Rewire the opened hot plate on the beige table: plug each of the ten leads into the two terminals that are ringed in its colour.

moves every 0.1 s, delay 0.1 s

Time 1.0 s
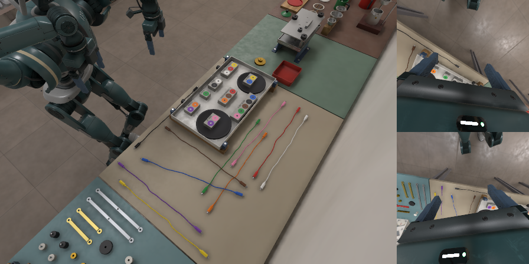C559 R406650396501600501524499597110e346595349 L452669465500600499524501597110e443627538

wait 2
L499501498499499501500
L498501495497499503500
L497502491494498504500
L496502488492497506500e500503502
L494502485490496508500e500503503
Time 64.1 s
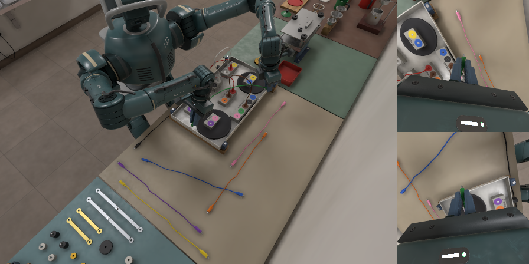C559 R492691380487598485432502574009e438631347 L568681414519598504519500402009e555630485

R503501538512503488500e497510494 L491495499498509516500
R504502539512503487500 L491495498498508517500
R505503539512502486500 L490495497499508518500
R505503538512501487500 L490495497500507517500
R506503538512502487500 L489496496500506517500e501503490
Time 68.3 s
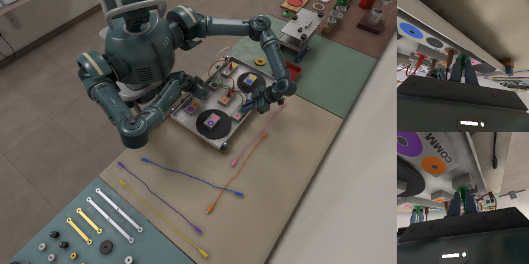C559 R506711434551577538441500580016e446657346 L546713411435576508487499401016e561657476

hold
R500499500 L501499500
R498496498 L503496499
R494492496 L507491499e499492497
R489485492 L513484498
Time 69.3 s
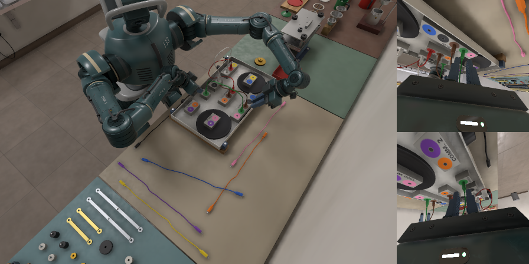C559 R497700428549581532445500584016e440645343 L556701409442581509485500401016e560651473

R497504496493510512500 L501504495497505486500
R494506491493511513500 L499506490497505486500
R487506484493511514500 L496506481497505485500
R483506478494511514500 L494506473496506485500e495490481
R479506473495512514500 L493505467496506485500e493491476
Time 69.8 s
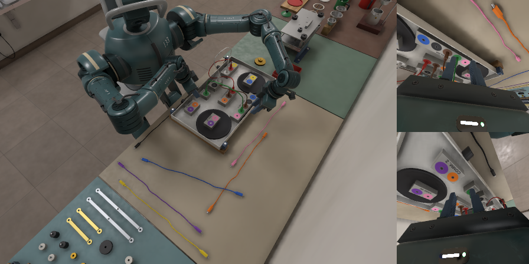C559 R492703422531594512463500593032e443638348 L555704401467594508474499403032e559646469

R478506471495512514500 L493506465496505485500e491491474
R478506471495511515500 L493507465495505486500
R478506472496511515500 L493506465494506486500
R477506471497511515500 L493506464494506486500
R477506471497511515500 L493506464494505486500
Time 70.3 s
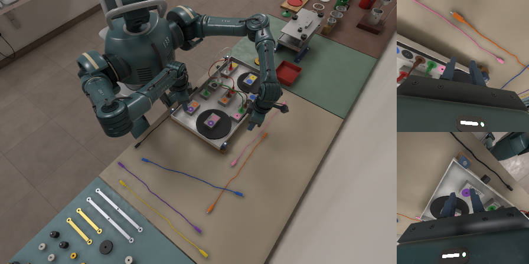C559 R479706406504600501485500599032e436637344 L551707382495600502464500407032e553643454

R478506472498511515500e486501492 L493506465494505486500
R478507472499511515500e485502492 L493505465494505486500
R478507471499511515500 L492505464493506486500
R477507471500511515500 L492506464492506486500e483497476
R478506472501511515500 L493506466492505486500e482497477
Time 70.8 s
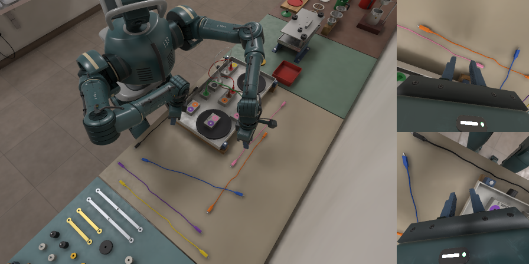C559 R467710390476597502506500600032e427640338 L547711362521597489454500411032e544642440

R478506472501511515500 L493505465492505487500e482501478
R478507471502511515500 L493506464492506487500e481504477
R478507471503511515500 L493506465492506487500
R477507471503511515500 L492506465491506487500
R478506472503511515500 L492506465491505487500
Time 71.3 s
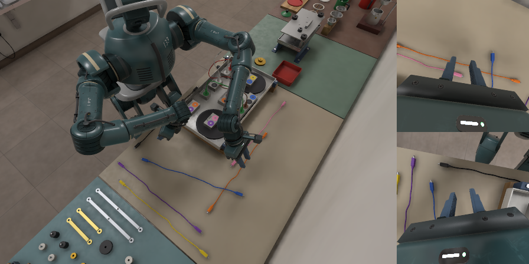C559 R454713374451586515528499596032e417645334 L543714342542586471445499417032e534644427

R478507472504511515500 L492505465491505488500
R478507471505511514500 L492505465491506488500
R479506473505511513500 L493506466491506488500
R481506475505509512500e489507498 L493505469491505489500e482521486
R486505482504507509500 L495503477493503493500e488519492
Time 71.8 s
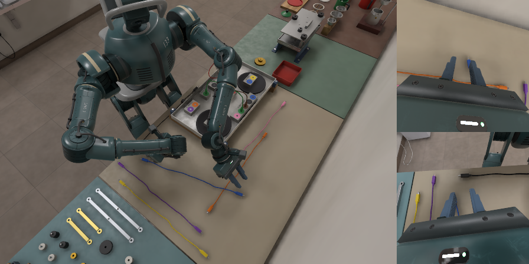C559 R442717358436568535547500588032e409652331 L540717323556568454437500423032e522653417

R492502489502504505500 L498502486496502496500e493513496
R496501495501502502500 L499501494
L500501499499500499500
hold
hold
